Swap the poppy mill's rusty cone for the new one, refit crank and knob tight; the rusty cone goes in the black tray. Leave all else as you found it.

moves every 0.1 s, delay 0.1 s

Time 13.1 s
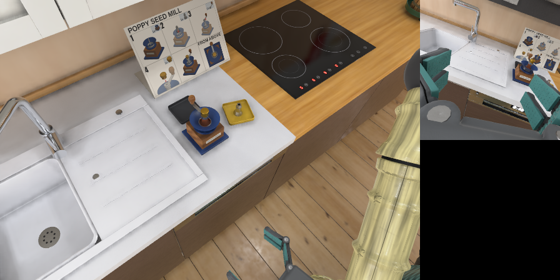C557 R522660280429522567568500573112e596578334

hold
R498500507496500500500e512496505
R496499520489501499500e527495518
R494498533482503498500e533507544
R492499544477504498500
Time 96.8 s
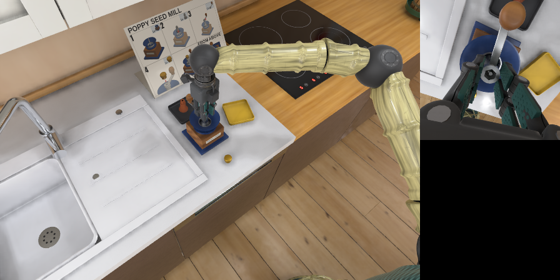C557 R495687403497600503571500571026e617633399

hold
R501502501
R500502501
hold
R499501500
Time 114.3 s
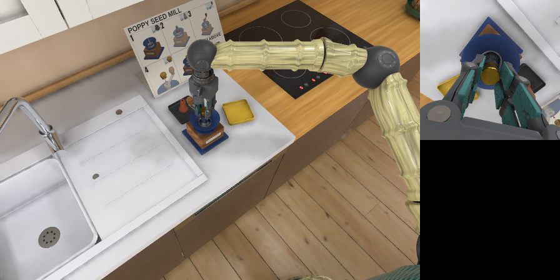C557 R495685403500600499422500562027e615631397

R499500500501552500500
R499500500501552500500
R499500500501552500500
R499500501502552499500e498490494
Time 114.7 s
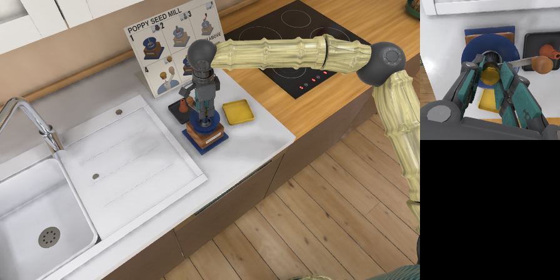C557 R495685403500600499489501599027e615626395

R498500501502552499500
R499500501502552500500
R499500501502552500500
R499500501502552499500
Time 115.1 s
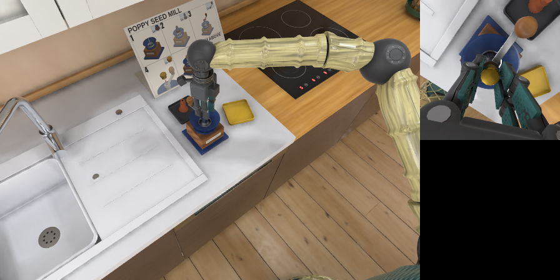C557 R495685403500600499562501578027e615621392

R499501501502553499500
R499501501502554499500
R499501501502555499500
R500501501501555499500
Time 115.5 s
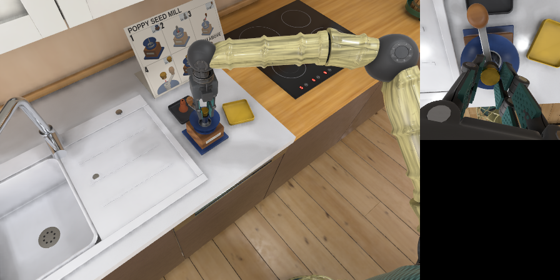C557 R494685403500600499600500509027e613615387

R500501501501555499500
R500501501502555499500
R500501501502554499500
R500501501501551499500
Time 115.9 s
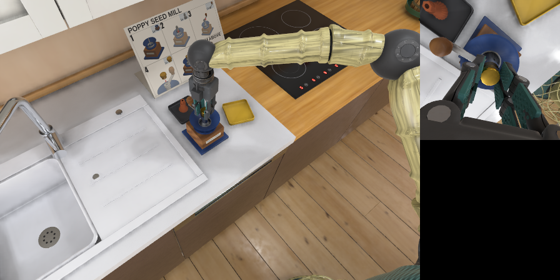C557 R494685403499600500574500433027e611607381

R500500501501532499500
hold
hold
R500500501500500500500
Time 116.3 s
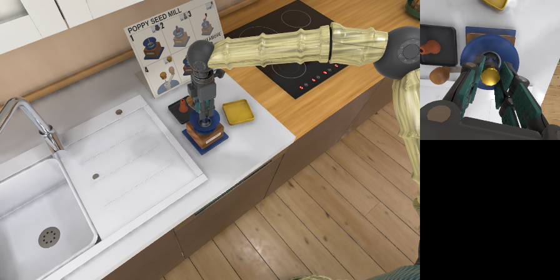C557 R494685403500600500543500410027e610605378

R500500501500500500514
R500500501500498500509
R500500501500492500500
R500500499500474500500
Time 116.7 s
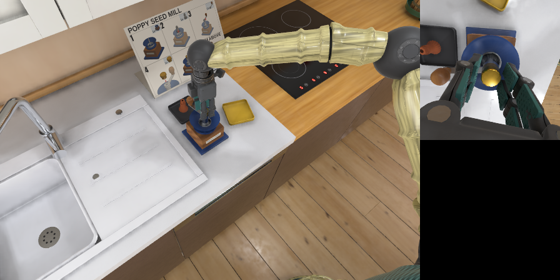C557 R494685404500600500547500412036e610605379

R500500499500455500500
R500500500500447500500
R500500500499445500500
R500500499499445500500
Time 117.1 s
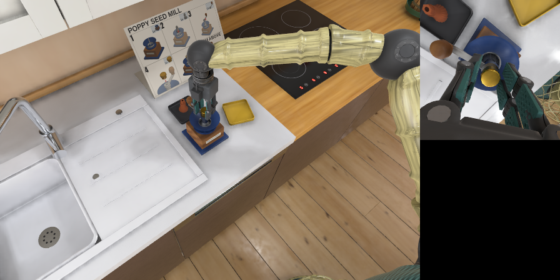C557 R495685404500600500594500467036e612612385

R500500499499445501500
R500500500499446501500
R500500500499446500500
R499500499500446500500
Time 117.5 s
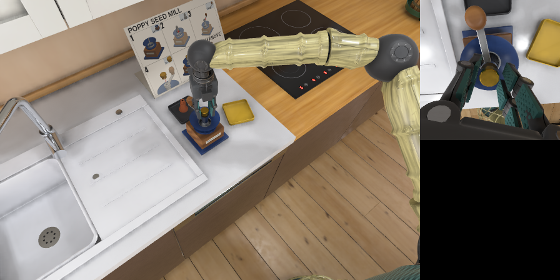C557 R495685404500600500588500547036e614619390

R499500499500448501500
R500499499499448500500
R500500500499448500500
R500501500499448500500
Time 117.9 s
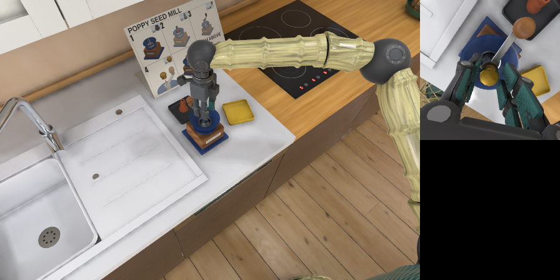C557 R494685403500600500538500593036e615623393

R500500500499448500500
R500499499499448500500
R500499499500448500500
R499500499500448501500
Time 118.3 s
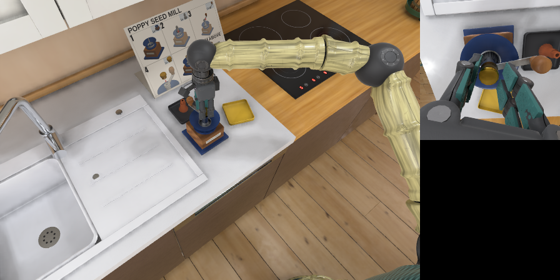C557 R494685403500600500452500588036e615630397

R500500500499448500500
R500500500499448500500
R499500499499448500500
R500500499499448500500
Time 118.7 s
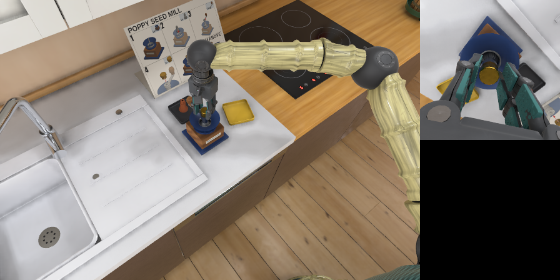C557 R494685404500600500407500538036e615634398

R500500499500448500500
R500499500500448500500
R500500499499448500500
R500500499499449500500
